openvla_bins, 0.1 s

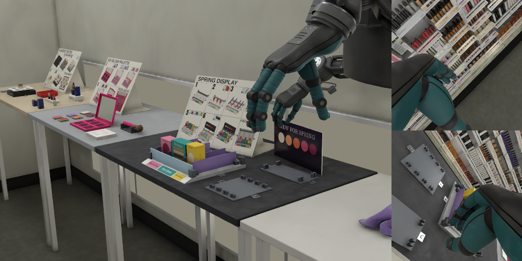R 307 -32 1854, -17 79 58, -87 15 -46, 20, tips 15 29 124, 23 65 126, 6 64 126, -10 40 66. L 140 -21 795, 4 97 25, 94 -12 31, 96, tips 15 12 123, 21 -106 124, 4 -106 125, -12 -107 122. Base. Camera 617, -4 -97 -25

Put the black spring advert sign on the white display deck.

141 124 133 129 131 129 55 128 128 128 128 128 128 128 128 128 128 128 128 128 128 128 128 128 128 255 128 128 128 128 128 128 128 128 128 128 128 128 128 128 128
